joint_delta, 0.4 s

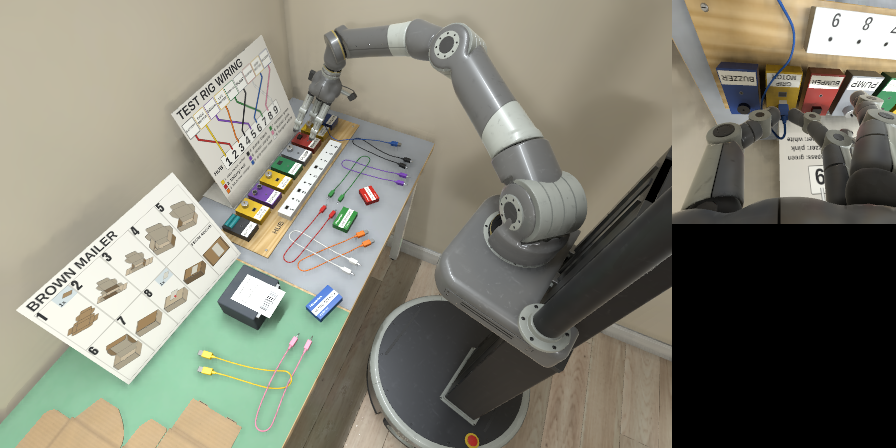R joints 36 72 40 54 -48 62 -129, 817 -195 890, 24 15 -96, -28 96 8, 8, tips 0 -17 175, 30 95 177, 0 15 178, -30 96 176. Torso joints 812. Base. Camera 64 595 1777, 37 -44 -82, -76 -65 0

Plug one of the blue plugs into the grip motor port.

R503501501506501487504492t500522489i500500500m500464480r500500499 B500500500
